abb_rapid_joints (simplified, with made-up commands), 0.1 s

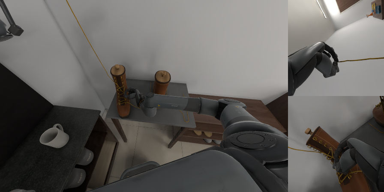R joints 34 53 -58 115 160 39 -3, 580 -10 147, 47 87 -12, 85 -48 -20, 0, tips 17 39 108, 24 51 109, 6 44 68, -13 41 61. L joints 113 84 -105 97 47 52 7, 611 105 643, 70 -71 -3, 62 63 -47, 0, tips 17 -40 108, 24 -51 110, 6 -45 65, -13 -42 58. Torso joints 633. Base. Camera 125 -21 629, 62 -17 -76, -27 -96 0
T_ROB_R: MoveAbsJ [34.5,52.9,-58.3,115.1,160.1,38.6,-3.0], v10, fine, tool0;
T_ROB_R: g_MoveTo 0.0;
T_ROB_R: Set_thumb [17.2,38.9,107.8];
T_ROB_R: Set_index [24.2,50.6,109.3];
T_ROB_R: Set_middle [5.6,43.9,68.2];
T_ROB_R: Set_ring [-13.3,41.1,61.4];
T_ROB_L: MoveAbsJ [112.7,83.6,-104.8,97.3,47.0,51.6,6.7], v10, fine, tool0;
T_ROB_L: g_MoveTo 0.0;
T_ROB_L: Set_thumb [16.7,-40.3,107.8];
T_ROB_L: Set_index [24.2,-50.8,109.6];
T_ROB_L: Set_middle [5.6,-44.9,64.8];
T_ROB_L: Set_ring [-13.4,-42.0,58.1];
Set_torso [633.1];
Set_base [0.0,0.0,0.0];

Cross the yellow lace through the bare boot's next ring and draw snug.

T_ROB_R: Set_thumb [17.4,42.0,106.0];
T_ROB_R: Set_index [24.2,47.1,107.0];
T_ROB_R: Set_middle [5.6,43.9,67.6];
T_ROB_R: Set_ring [-13.3,41.1,60.6];
T_ROB_L: MoveAbsJ [112.8,83.6,-104.7,97.1,47.0,51.6,7.0], v10, fine, tool0;
T_ROB_L: Set_thumb [17.6,-44.7,105.7];
T_ROB_L: Set_index [23.3,-46.5,106.9];
T_ROB_L: Set_middle [5.6,-44.5,65.1];
T_ROB_L: Set_ring [-13.2,-41.2,58.9];
Set_base [0.1,0.0,0.0];
